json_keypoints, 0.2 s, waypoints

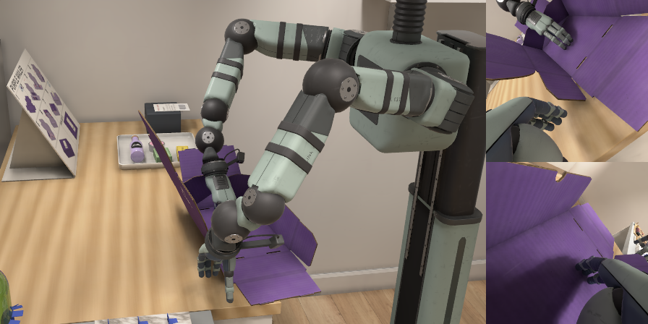R 434 -53 802, 1 -1 -100, -16 99 -1, 81, tips 12 -26 95, 18 105 94, 4 109 92, -11 105 93. L 505 274 848, -2 6 -100, -15 99 6, 81, tips 12 11 103, 18 -90 104, 4 -90 105, -10 -90 102. Base. Camera 701 1271 1530, -21 -90 -39, -98 21 3
{"right": {"points": [432.4, -51.2, 921.6, 441.8, -102.2, 802.2, 425.5, -2.9, 800.9], "thumb": [12.4, -25.5, 94.6], "index": [17.7, 105.5, 93.7], "middle": [4.1, 108.6, 91.8], "ring": [-10.7, 105.2, 92.7]}, "left": {"points": [507.2, 266.8, 967.7, 497.4, 323.6, 851.0, 512.5, 224.3, 844.8], "thumb": [12.1, 10.9, 103.1], "index": [17.7, -89.6, 104.0], "middle": [3.5, -89.6, 104.9], "ring": [-10.5, -90.2, 102.1]}, "base": [0.0, 0.0, 0.000]}

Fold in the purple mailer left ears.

{"right": {"points": [431.7, -47.3, 911.9, 440.3, -104.3, 795.3, 424.2, -5.2, 789.0], "thumb": [12.4, -14.5, 100.6], "index": [17.7, 97.5, 98.7], "middle": [3.0, 105.6, 93.8], "ring": [-10.6, 105.3, 92.7]}, "left": {"points": [497.9, 237.3, 966.9, 488.2, 294.1, 850.2, 503.2, 194.8, 844.0], "thumb": [12.3, 10.9, 103.2], "index": [17.6, -89.0, 103.5], "middle": [3.5, -90.2, 104.9], "ring": [-10.5, -90.1, 102.2]}}
